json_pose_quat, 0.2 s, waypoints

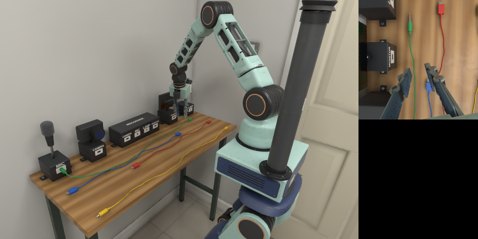R 537 -213 101, 6 -23 -97, -96 -27 0, 36. Base. Camera -203 752 622, 56 -72 -42, -77 -63 4
{"arm": {"position": [0.537, -0.213, 0.101], "rotation": [0.074, 0.790, -0.601, 0.096], "gripper": 0.036}, "base": [0.000, 0.000, 0.000]}

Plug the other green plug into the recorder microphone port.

{"arm": {"position": [0.540, -0.274, 0.100], "rotation": [0.082, 0.752, -0.647, 0.095]}}
